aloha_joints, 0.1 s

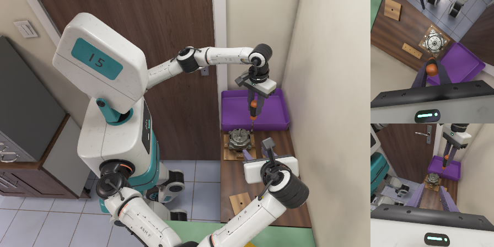R joints 90 50 -57 76 -53 94 -52, 505 -183 324, -1 77 -63, 100 0 0, 50. L joints 108 4 -89 42 -79 105 -106, 580 71 243, 0 0 -100, -56 83 0, 30. Torso joints 279. Base. Camera 347 -581 970, -6 66 -75, 99 -8 -15
[1.890, 0.063, -1.556, 0.730, -1.381, 1.831, -1.857, 0.23, 1.567, 0.871, -0.999, 1.327, -0.933, 1.643, -0.900, 0.39, 0.279, 0.000, 0.000, 0.000]

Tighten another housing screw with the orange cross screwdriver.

[1.890, 0.163, -1.557, 0.884, -1.365, 1.820, -1.566, 0.00, 1.567, 0.871, -0.999, 1.326, -0.933, 1.645, -0.900, 0.39, 0.280, 0.000, 0.000, 0.000]
